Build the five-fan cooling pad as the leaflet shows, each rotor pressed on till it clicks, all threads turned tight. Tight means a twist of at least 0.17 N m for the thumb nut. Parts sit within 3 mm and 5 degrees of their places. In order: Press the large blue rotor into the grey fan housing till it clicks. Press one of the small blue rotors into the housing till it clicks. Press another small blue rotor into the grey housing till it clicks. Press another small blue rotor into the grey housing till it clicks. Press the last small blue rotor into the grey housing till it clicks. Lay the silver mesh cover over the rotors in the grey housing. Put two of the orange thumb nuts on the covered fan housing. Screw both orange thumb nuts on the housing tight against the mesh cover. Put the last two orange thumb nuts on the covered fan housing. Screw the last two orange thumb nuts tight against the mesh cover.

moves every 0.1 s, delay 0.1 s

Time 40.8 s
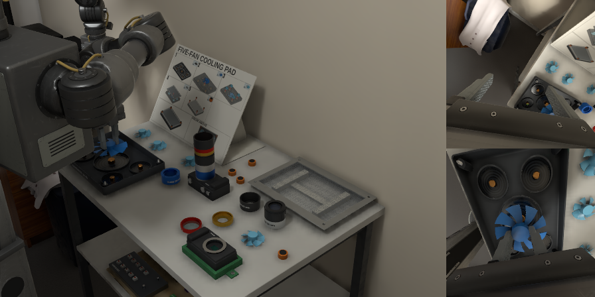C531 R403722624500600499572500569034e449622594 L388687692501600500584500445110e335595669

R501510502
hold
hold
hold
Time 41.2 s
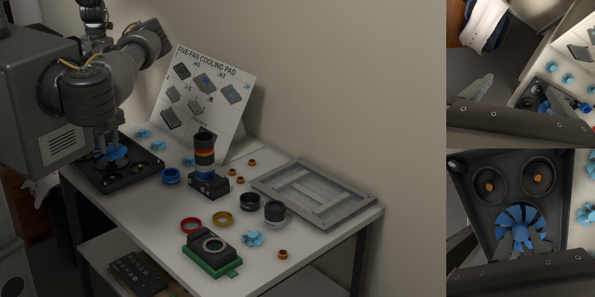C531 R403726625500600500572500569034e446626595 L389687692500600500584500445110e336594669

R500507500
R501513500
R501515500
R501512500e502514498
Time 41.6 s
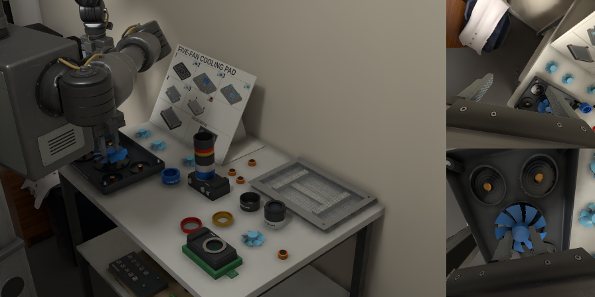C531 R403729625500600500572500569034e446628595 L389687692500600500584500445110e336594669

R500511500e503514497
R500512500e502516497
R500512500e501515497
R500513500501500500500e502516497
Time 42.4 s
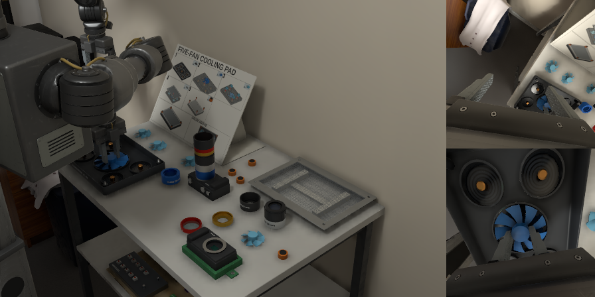C531 R403734625500600501573499569035e447637594 L388686691501600501584500445110e336594669

R501511499
R501504499
R501501499
R501499499
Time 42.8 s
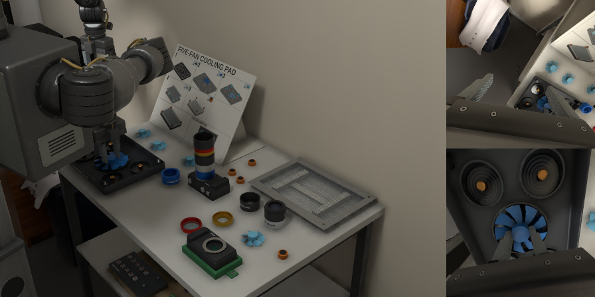C531 R403734625499600501572500569034e448638593 L389687692500600500584500445110e336594669

hold
hold
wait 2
R500498500499500500511
hold
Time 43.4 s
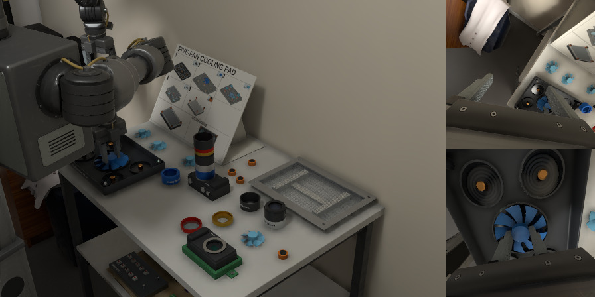C531 R403734625500600501572500569034e448638593 L389687692500600500584500445110e336594669

R500496500
R500493499
R502477499500498500500
R508462500500494500500
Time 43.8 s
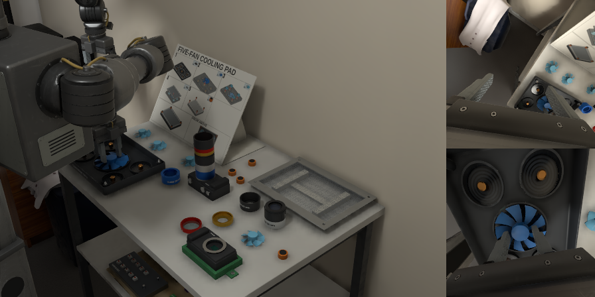C531 R403733625500600500572500569045e448637594 L389687692500600500584500445110e336594669

R528456500500487500500
R549464498500480500500
R567478498500474500500e549472481
R574491498500471500500e549477478
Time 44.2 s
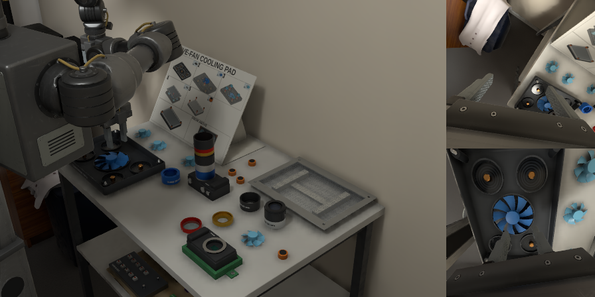C531 R412719625500600500561500579045e457625592 L388687692501600500584500445110e336594669

R577499498500470500500
R576501498500471500500
R575501498500473500500
R573504498500476500500
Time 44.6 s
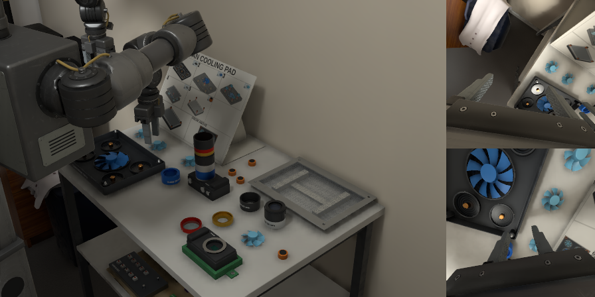C531 R441717625500600500527500596045e475618583 L389687692500600500584500445110e336594669

R557513498500483500500
R539520499500491500500
R518517499
R507508500500499499500
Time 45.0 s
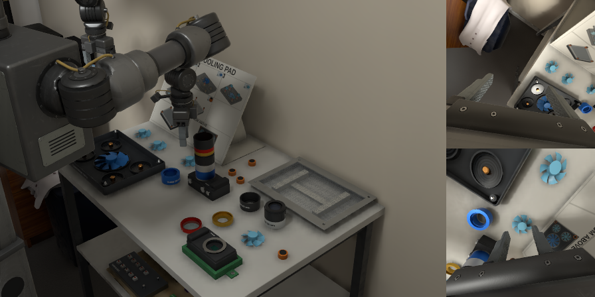C531 R463721625499600500503500600045e485619577 L389687692500600500584500445110e336594669

hold
hold
hold
R500516500e497508504
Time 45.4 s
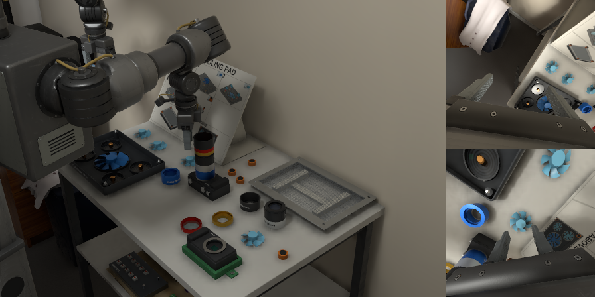C531 R465723625500600500502500600045e485620577 L389687692500600500584500445110e336594669

R500530501
R500537501
R501529502
R500518500
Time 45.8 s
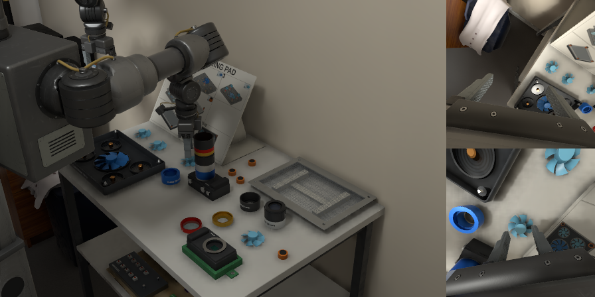C531 R465731626500600500503500600045e483626578 L389687692500600500584500445110e336594668

hold
hold
hold
hold
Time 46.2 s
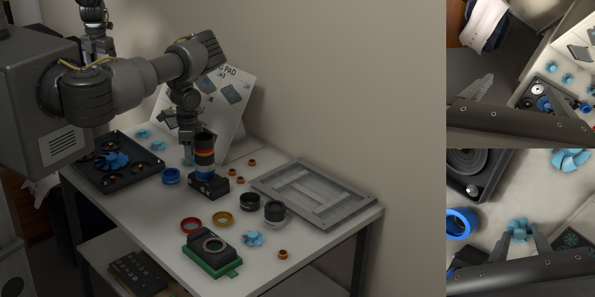C531 R465736626500600500503500600045e482630579 L389687692500600500584500445110e336594669

R500500500500500500460
R500500500500500500460
R500500500500500500460
R500500500500500500460
hold
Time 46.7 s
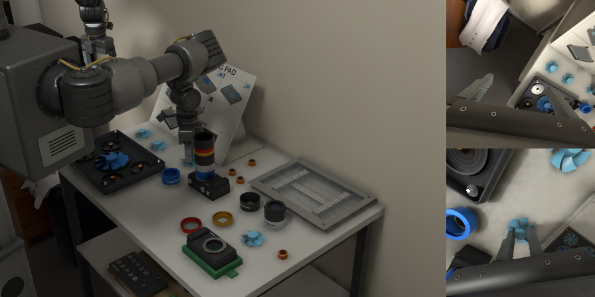C531 R465736626500600500503500600024e482630579 L389687692500600500584500445110e336594669

hold
R499490499
R498473499
R490457496
R475450490
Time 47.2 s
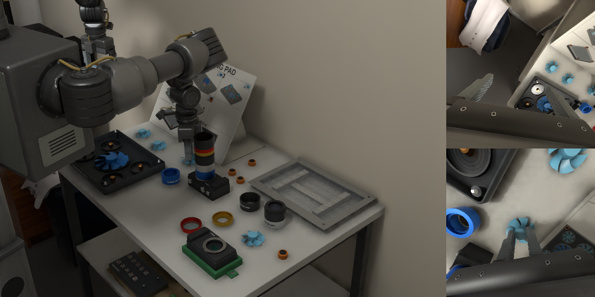C531 R465732626500600500503500600023e483627578 L389687692500600500584500445110e336594669

R457459481e498468500
R443476475e492480505
R434491471e484494512
R430498470e479503516
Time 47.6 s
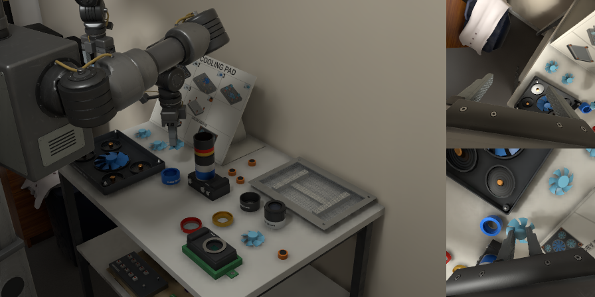C531 R451717619500600501503499600023e484615578 L389687692500600500584500445110e336594669

R430500470e472505520
R430502469e464507523
R435505472
R443512475
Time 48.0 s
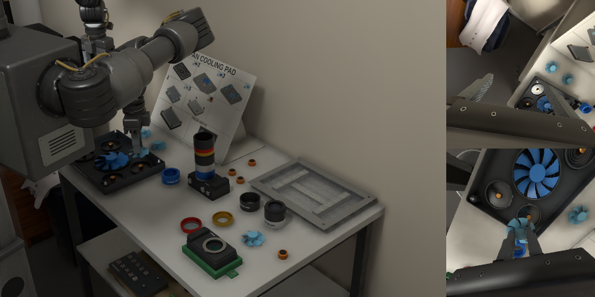C531 R425717607500600500503500600023e473617585 L389687692500600500584500445110e336594669

R458519482
R478523490
R493520497
R499511499
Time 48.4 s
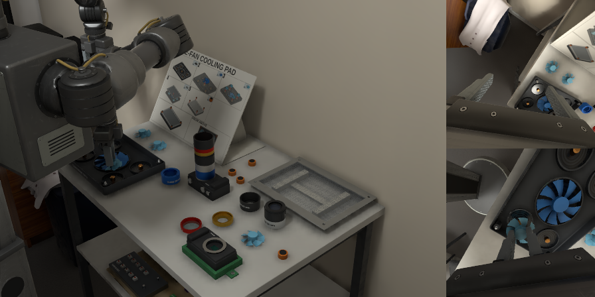C531 R408723599500600500503500600023e461624591 L388687692501600500584500445110e336594669

hold
hold
R500500500
R500501500
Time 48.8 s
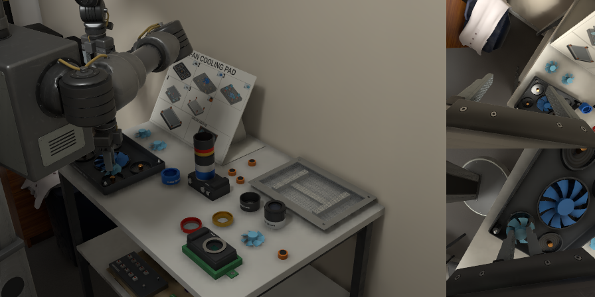C531 R408725599500600500503500600023e460626591 L389687692500600500584500445110e336594669

R501507500
R501513500
R500514500
R499512500
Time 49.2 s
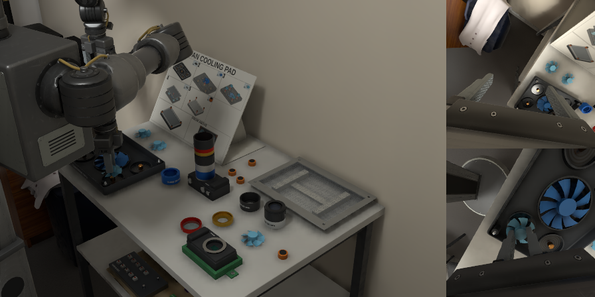C531 R408728599500600500503500600023e460628591 L389687692500600500584500445110e336594669

R500511500
R500511500
R500512500
R500513500
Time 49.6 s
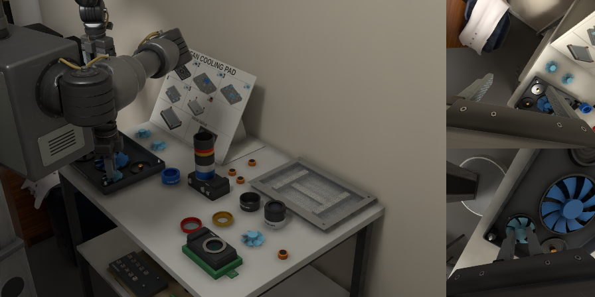C531 R408732599500600500503500600023e460632590 L389687692500600500584500445110e336594669

R500512500
R500515500
R500517500
R500516500
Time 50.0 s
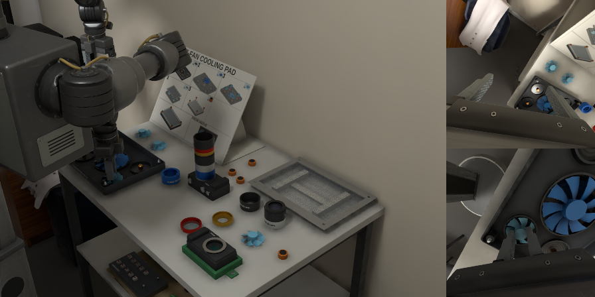C531 R408734599500600500503500600023e460634590 L389687691501600501584500445110e336594669

R500511500e499505500
R500506500
R500503500
R500501500
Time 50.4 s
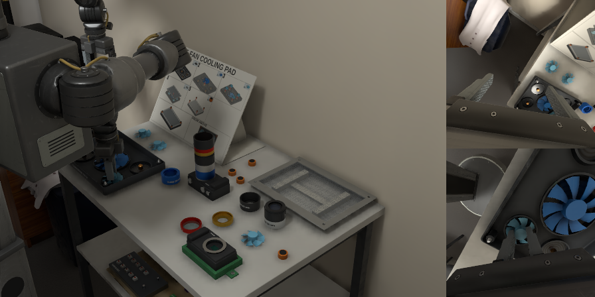C531 R408734599500600500503500600023e459633591 L389687692500600500584500445110e336594669

R500500500
hold
hold
R500500500500500500511 L507507496500500500460
R500499500 L515514491500500500460e513514502
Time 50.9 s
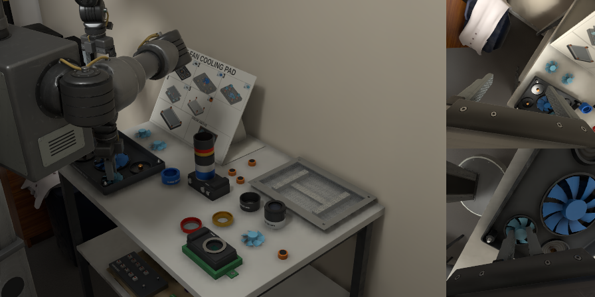C531 R408734599500600500503500600023e459633591 L389687692500600500584500445110e336594669

R500498500 L523522486500500500460e520521502
R501494499 L527526484e524524501
R502480499 L530528481500500500460
R505465496 L531528480500500500460
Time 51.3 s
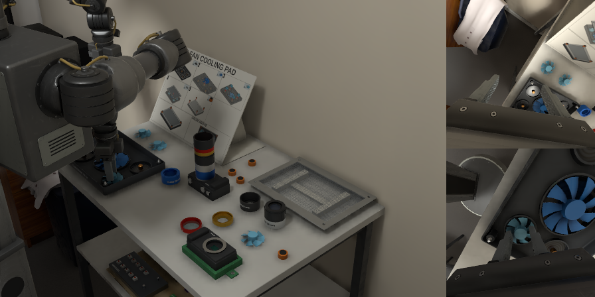C531 R408733599500600500503500600034e459632591 L396694688500600500584500445080e342600669

R517457488 L531528480
R531460477 L531529480
R545473468e546472475 L531530481
R552486463 L531530482
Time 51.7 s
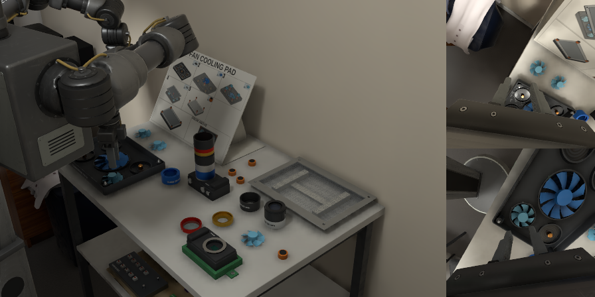C531 R414719595500600500503500600034e467621588 L408705681500600500584500445040e354609667

R555494461 L527531484
R552496462 L522530486
R545497467 L514527491
R534498474 L507522495
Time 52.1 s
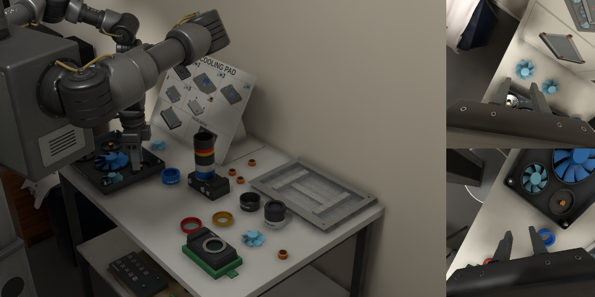C531 R434714582500600501503499600034e487616575 L419717675500600500584500445040e366618664

R520499485 L502514499
hold
hold
hold
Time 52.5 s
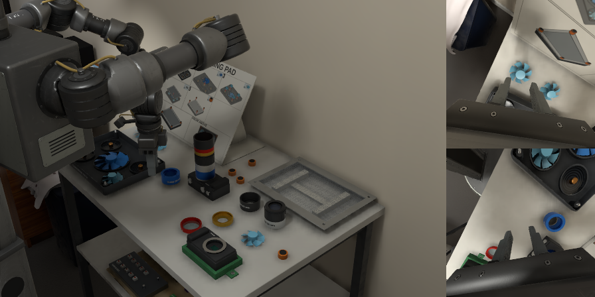C531 R444714575500600500503500600034e497616566 L421723674500600500584500445040e368623662

hold
L500515500
L500529501
L499537501
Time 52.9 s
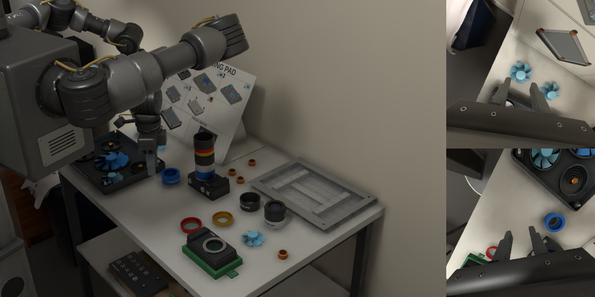C531 R444714575500600500503500600034e496616566 L421724674500600500584500445040e368624662

L500530501
L500518500
hold
L500500500
